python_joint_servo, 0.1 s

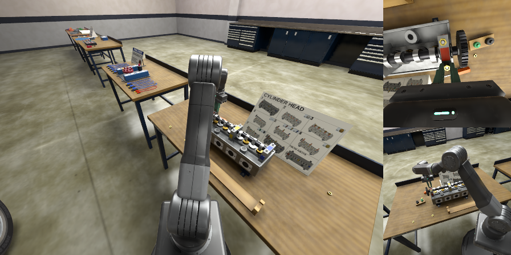R joints 10 50 53 0 78 45, 674 -179 199, 0 0 -100, 82 57 0, 13. Torso joints 453. Base. Camera -84 -2 703, 75 -1 -66, -2 -100 0
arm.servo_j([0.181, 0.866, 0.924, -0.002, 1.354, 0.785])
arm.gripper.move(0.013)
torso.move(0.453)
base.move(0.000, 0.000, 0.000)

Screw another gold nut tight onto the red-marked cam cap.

arm.servo_j([0.181, 0.868, 0.925, 0.001, 1.353, 1.273])
arm.gripper.move(0.000)
